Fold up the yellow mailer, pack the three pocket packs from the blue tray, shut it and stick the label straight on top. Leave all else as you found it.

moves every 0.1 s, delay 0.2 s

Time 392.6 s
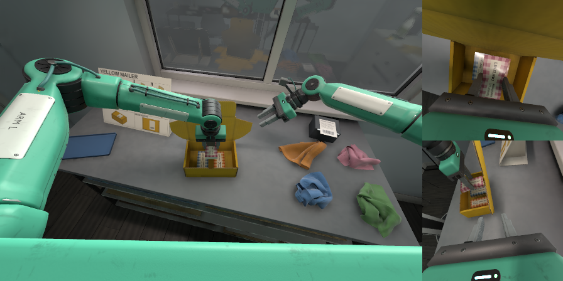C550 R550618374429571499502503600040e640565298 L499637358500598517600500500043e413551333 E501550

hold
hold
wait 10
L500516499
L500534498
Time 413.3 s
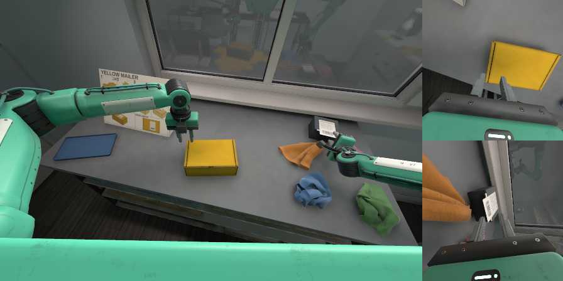C550 R641642374534534588512406532034e658563264 L474625357500600499600501501034e388564323 E501550

R498498499 L498500499
Le501497501
R498498499
hold
L499499499
R499499499
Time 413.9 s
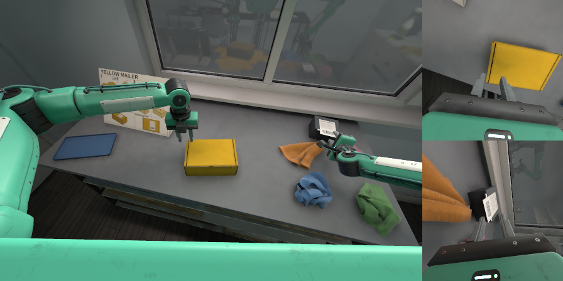C550 R640641374534534588512406532034e658563263 L474625357499600500600501501034e388562323 E501550

R500504502
R503512507e494503517
R506517513
R507518518
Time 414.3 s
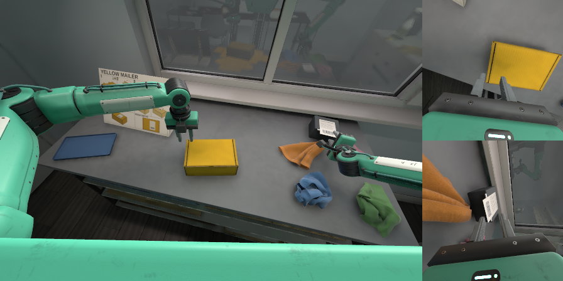C550 R641641375534534588512406532034e658563264 L474625358499600499600501501034e388562323 E501550

R508514520
R508506521
R506499515
R502493506
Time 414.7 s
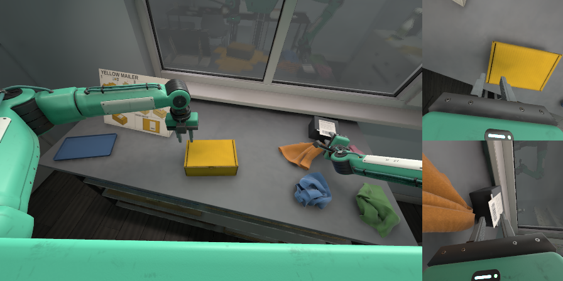C550 R644650382534534588512406532034e655567272 L474626357499600499600501501034e388562323 E501550

R500492500
hold
L499499499
R499498499500500499466
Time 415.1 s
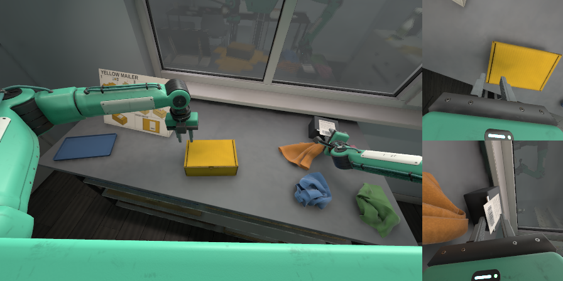C550 R646649386534534588513406532034e654567274 L474626357499600499600501501034e388562323 E501550

hold
hold
R499499499
hold
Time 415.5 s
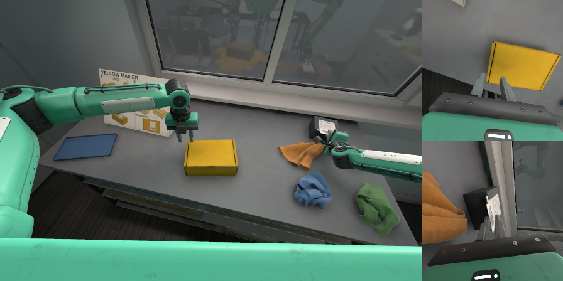C550 R646648386534534588512406532001e654567274 L474626357499600499600501501034e387562323 E501550

hold
R499497498
R497493493
R495487488
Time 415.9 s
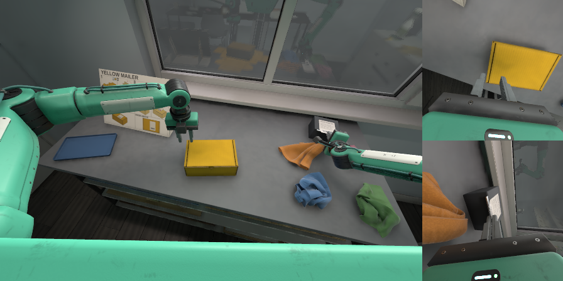C550 R646649386534534588512406532000e654567274 L474626357499600499600501501034e388562323 E501550

R494470486
R491456487e510482477
R476460489500498500500e506484486
R460474490500496500500
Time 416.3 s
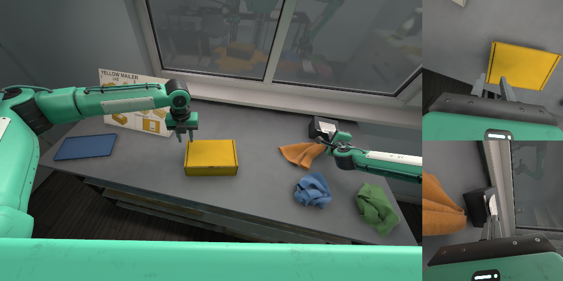C550 R644643382534534588512406532000e656564269 L474626357499600499600501501034e387562323 E501550

R448481490500495500500
R444482488500495500500
R442481487500495500500e496497513
R439479486500495500500e493497519
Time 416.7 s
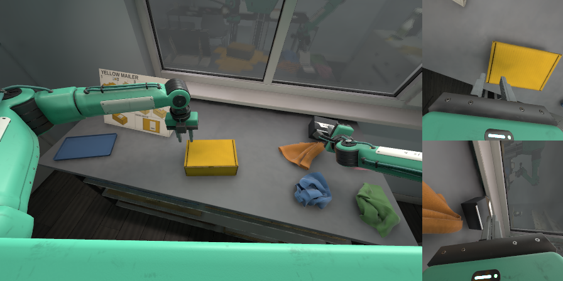C550 R630630378530535589511406533000e658560265 L474626358499600499600501501034e388562323 E501550

R437478486501495500500e491497524
R435478486501495500500e489496529
R434479486500495500500
R433480486500496500500
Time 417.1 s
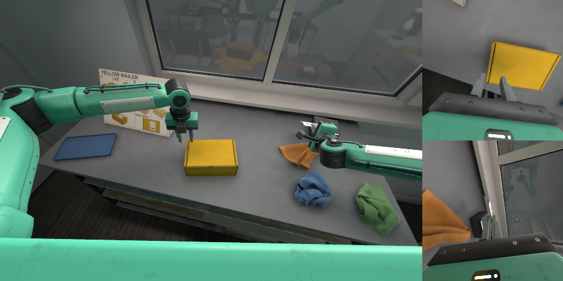C550 R605622373524534591508406533000e656558271 L474625358499600499600501501034e388562323 E501550

R431486484501496500500e474502548
R429492484501495500500e466506553
R429501485501495500500e459511556
R430509485501495500500e454516555
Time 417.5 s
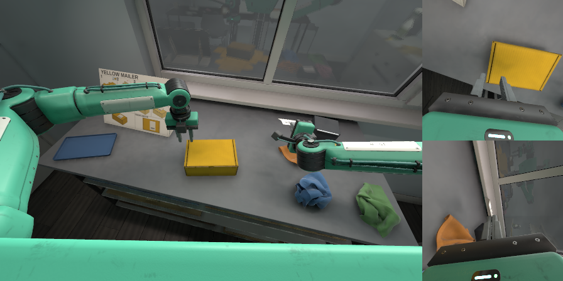C550 R578614366518534592506406534000e648558287 L474625358499600499600501501034e388562323 E501550

R432514484501495500500e448522551
R433514484501495500500e444524546
R436515485501495500500e444525539
R437513486501495500500e443524533
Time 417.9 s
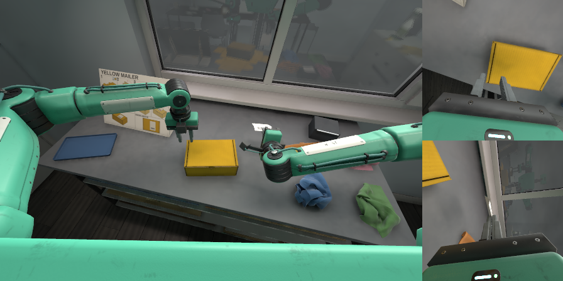C550 R549617360511533594504406533000e629565309 L474626357499600499600501501034e388562323 E501550

R439513485501495500500e443526526
R443513486501495500500e446524520
R446512487501495500500e449522515
R452510489501496500500e454518511
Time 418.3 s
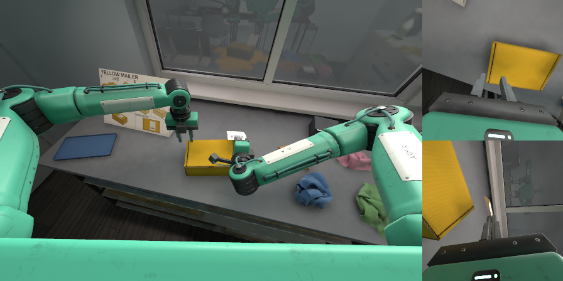C550 R523623354505532595501405532000e606575323 L474626357500600499600500501034e388562323 E501550

R470506492501497500500
hold
hold
R502499499
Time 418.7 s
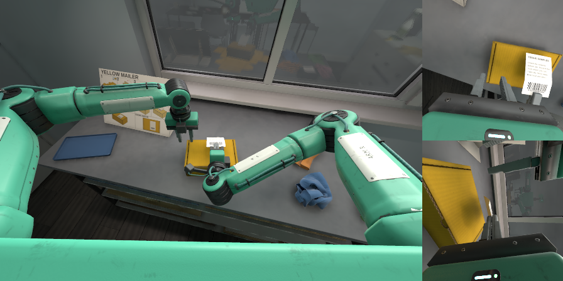C550 R504628350500531595500405531000e588583328 L474625357500600499600500501034e388562323 E501550

hold
hold
R501499499
R502500499
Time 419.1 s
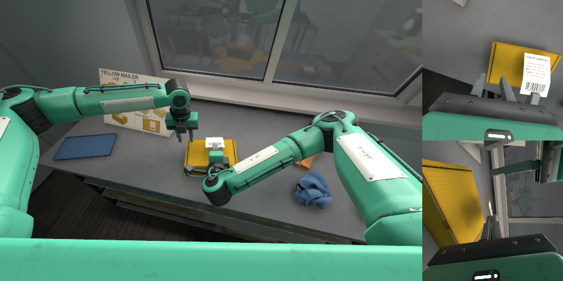C550 R504628350499531595499405531000e587583328 L474625357500600499600500501034e388562323 E501550

hold
hold
hold
R502512498 L516504505
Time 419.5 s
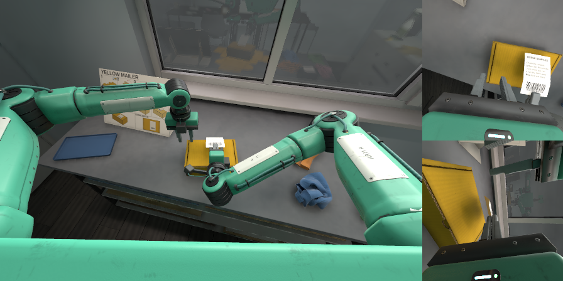C550 R504628350499531595499405531000e588583328 L474625357500600499600500501034e388562323 E501550

R503525497 L533509512
R504531494e497517495 L546513516501500500500
R503528491e495515496 L548514518
R500522491 L547517517
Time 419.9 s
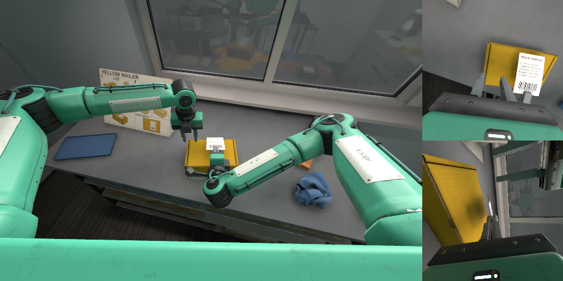C550 R505633350499531595499405531000e588586327 L481627360500600499600500501034e395564326 E501550

R500517493 L542521515
R500509496 L530529510
L516535505501501499500
L506529501e508514499
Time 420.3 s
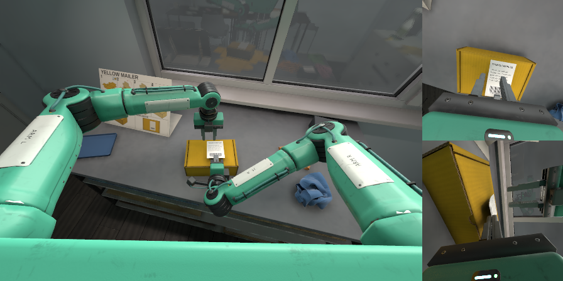C550 R505643346499530595500405530000e585592325 L499635367499600500600501501034e414569332 E501550

R499499499 L500518499
L499507499
hold
hold
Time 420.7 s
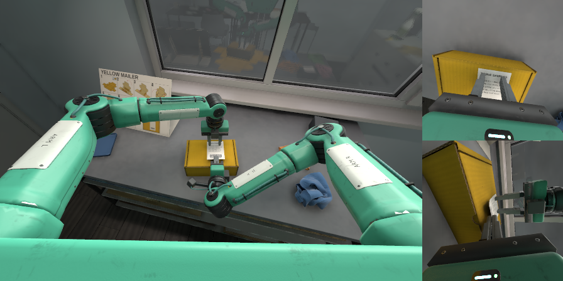C550 R505644346499531595500405531000e585593325 L503646369500600500600500500034e419574333 E501550

R500497499500500500516
R500494496
R500489480
R503486466e496503500 L500501498
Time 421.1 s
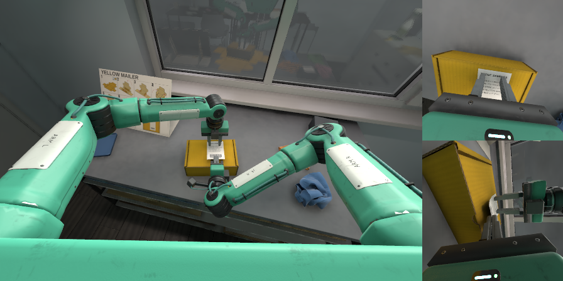C550 R505644346499531595500405531001e586592325 L503647369500600501600500500034e419575333 E501550

R518484469e515504494 L500497495
R536483482500501500540e545508483 L500492489
R550482489500501500540e567511470 L501493476
R556481488500500500523e575510459 L501498467
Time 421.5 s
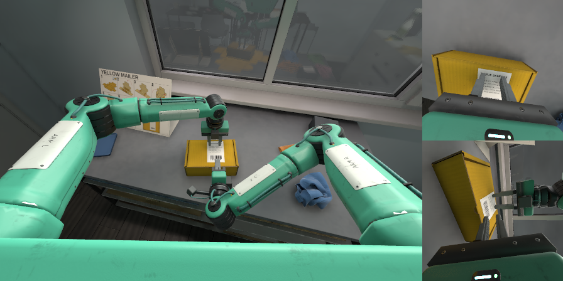C550 R508639336499531595499405531016e587594324 L504646369500600501600500500034e419574333 E501550

R554480488e573505454 L500505475
R547482490e560494460 L499508489
R528489495e534490478 L499507498
R510496498 L499502499
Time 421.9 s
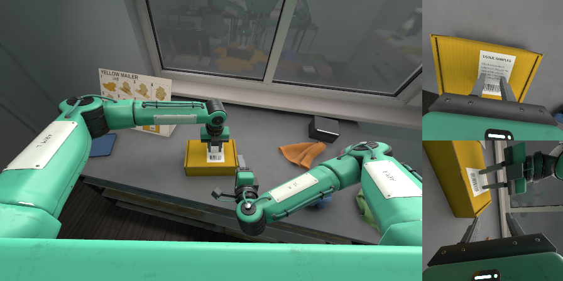C550 R529631332499532595500405532060e615597310 L503646359500600501600500500034e415574332 E501550

L498497496
L498492490
L499492478
L500498469
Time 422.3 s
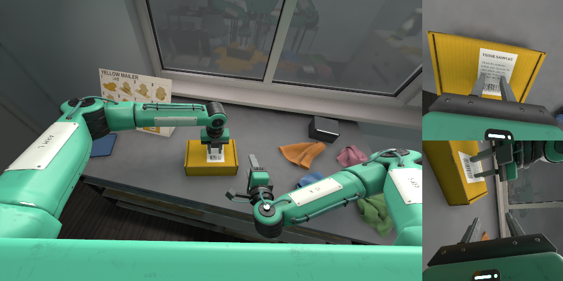C550 R536629331499531595500405531060e624595304 L503647358500600501600500500034e415575332 E501550

L500506476
L499509490
L499506499
hold
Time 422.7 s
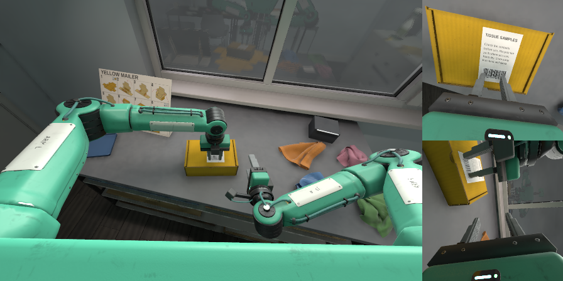C550 R536629331499531595500405531060e624595304 L503646349500600501600500500034e413576332 E501550

hold
hold
R499499500
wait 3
L496484500500500499525
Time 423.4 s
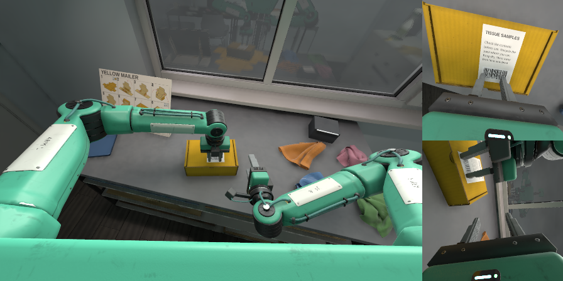C550 R536629331499531595500405531060e624595304 L503648349500600501600500500034e413576332 E501550

L490468499e487481500
R499499499 L474463495500500500500
L459470491
L449477489
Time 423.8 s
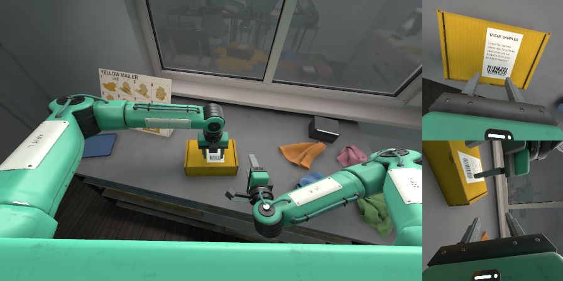C550 R536629331499531595500405531060e623595304 L501640348500600501600500500059e411573331 E501550

L445480488
L445483488e450488475
L448484489e452485473
L452485490
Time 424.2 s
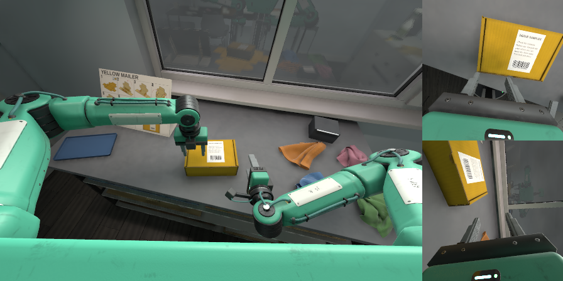C550 R536629331499531595500405531060e624595304 L480630344500600501600500500059e392567325 E501550

L458487490
L473492494
hold
L500499500
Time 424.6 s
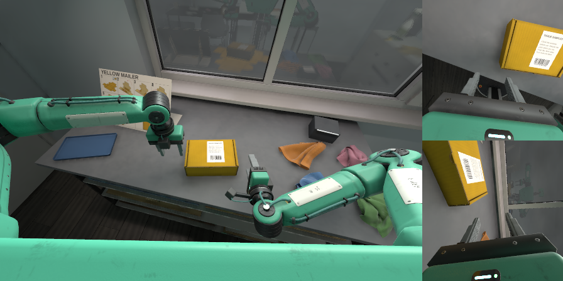C550 R536629331499531595500405531060e624595304 L461625340501600501600499500059e374562313 E501550

hold
hold
hold
hold
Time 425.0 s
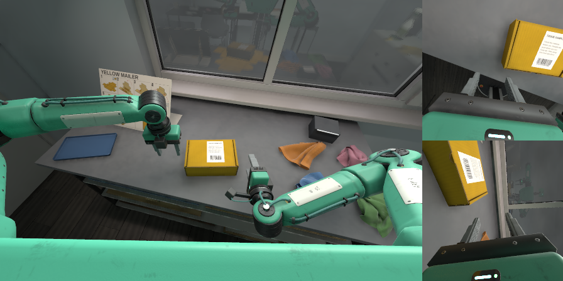C550 R536629331499531595500405531060e624595304 L460624340500600500600500500059e372561311 E501550

L501499499
hold
hold
hold
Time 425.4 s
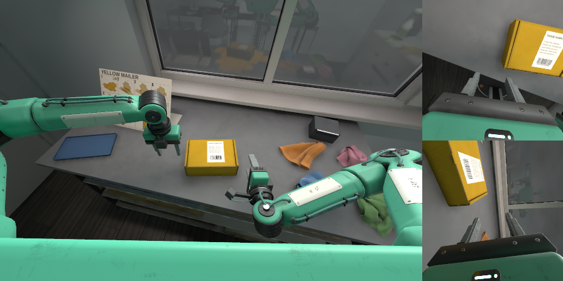C550 R536629331499531595500405531060e624595304 L461624340500600500600500500059e372561312 E501550

hold
hold
hold
hold
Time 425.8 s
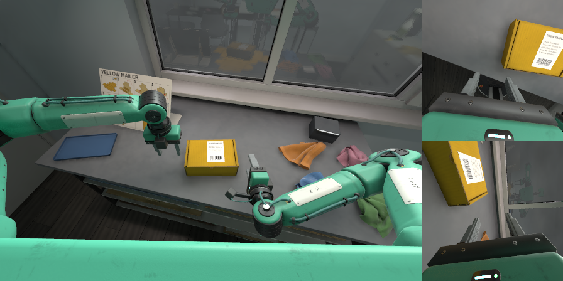C550 R536629331499531595500405531060e624595304 L461624340500600500600500500059e372561312 E501550

hold
hold
hold
hold
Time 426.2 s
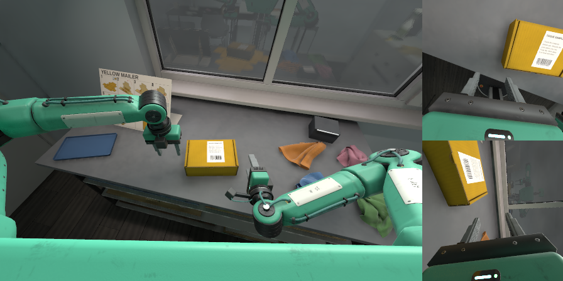C550 R536629331499531595500405531060e624595304 L461624340500600500600500500059e372561312 E501550

done
